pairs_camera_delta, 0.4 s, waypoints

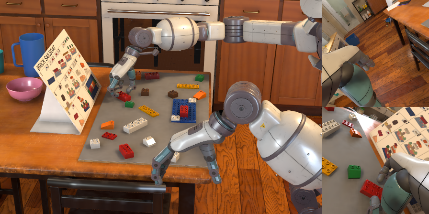R -161 -52 2178, -2 89 45, -74 29 -60, 24, tips 24 28 133, 25 89 135, 9 54 93. L 67 173 1294, -1 89 45, 100 4 -5, 119, tips 21 13 152, 30 -130 154, 6 -130 154. Base. Camera 969, 1 -89 -45

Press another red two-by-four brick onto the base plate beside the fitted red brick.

R: position x=+1 y=+10 z=+4 rotation rx=-0.1 ry=+0.0 rz=+0.0 grip=-1 thumb thumb_x=+0 thumb_y=+2 thumb_z=+0 index index_x=+0 index_y=-2 index_z=+0 middle middle_x=+0 middle_y=+0 middle_z=+0 | L: position x=+0 y=+0 z=+0 | base forward=+0 left=+0 turn_left=+0.0
